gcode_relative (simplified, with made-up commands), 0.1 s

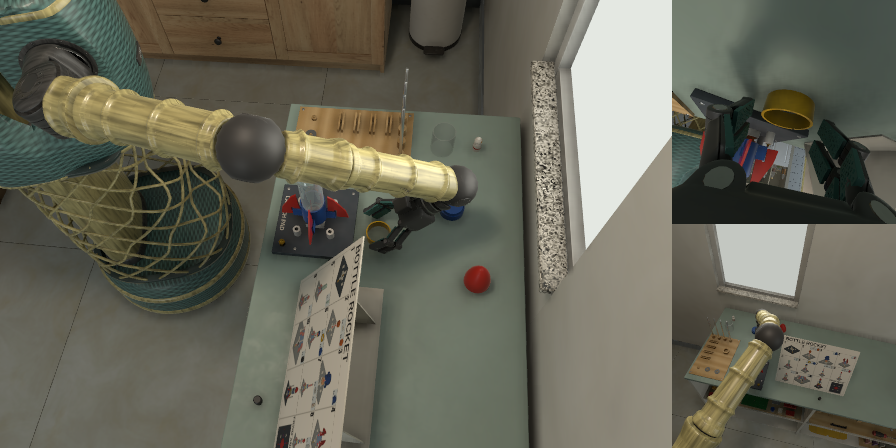R 698 -489 27, -74 3 -67, -4 -100 0, 82. Base. Camera 577 -1101 1236, 2 47 -88, 99 -16 -6

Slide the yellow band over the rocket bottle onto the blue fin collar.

G91 G1 X0.0 Y-0.1 Z-0.4
